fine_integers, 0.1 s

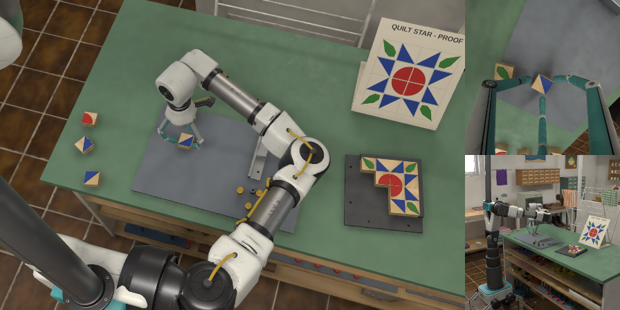R 504 7 45, 0 0 -100, -100 1 0, 54, tips 0 -33 199, 29 16 199, -29 17 200. Base. Camera -72 -283 1333, 39 10 -91, 25 -97 0
50403,738,4541,22115,-22281,-68,5410,0,-3327,19940,2939,1646,19906,-2891,1671,19959,0,0,0

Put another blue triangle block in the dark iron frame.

50354,776,2834,22130,-22319,-57,3419,0,-2127,19940,1939,1145,19906,-1891,1071,19959,1,2,0
